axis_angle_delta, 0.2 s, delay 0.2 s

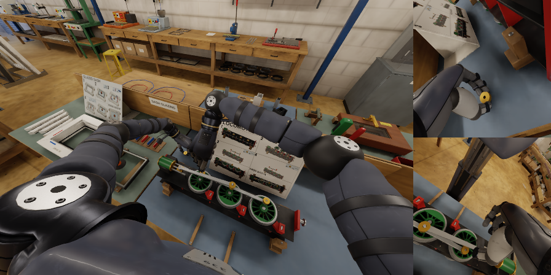R 363 155 278, 1 0 -100, -100 -4 -1, 13, tips 17 27 106, 17 67 108, 6 43 74, -10 40 66, -21 39 60. L 517 381 15, 0 0 -100, -9 100 0, 17, tips 15 -27 124, 24 -59 125, 6 -60 125, -10 -43 56, -22 -42 51. Base. Camera 120 35 720, 60 30 -74, 45 -89 0

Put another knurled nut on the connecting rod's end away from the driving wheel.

right position: 0.1 0.1 -0.1; gripper: 1.4; thumb: 0.0 0.0 0.0; index: 0.0 0.0 0.0; middle: 0.0 0.0 0.0; ring: 0.0 0.0 0.0; little: 0.0 0.0 0.0
left position: -0.1 -0.2 1.0; rotation: -0.85 0.44 -0.28 0.3; gripper: 0.2; thumb: 0.3 -1.8 -0.5; index: -0.1 0.9 -0.3; middle: 0.0 0.7 -0.3; ring: 0.0 0.0 0.0; little: 0.1 0.1 0.1
base: 0.0 0.0 0.0
